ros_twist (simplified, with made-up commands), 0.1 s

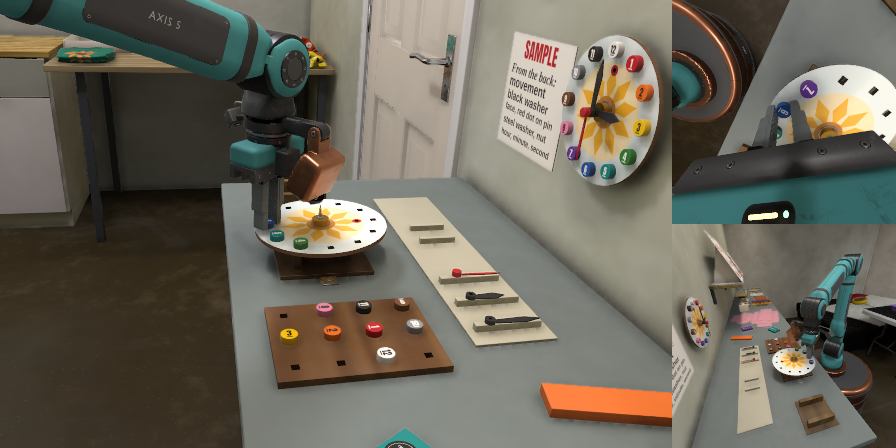R 453 257 64, -2 1 -100, 78 62 -1, 19. Base. Camera 288 -531 414, 30 86 -41, 95 -31 5

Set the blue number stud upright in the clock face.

twist: {linear: {x: -0.006, y: -0.005, z: -0.008}, angular: {x: 0.00, y: 0.00, z: 0.00}}
gripper: {position: 0.011}
cmd_vel: {linear: {x: 0.000, y: 0.000}, angular: {z: 0.00}}
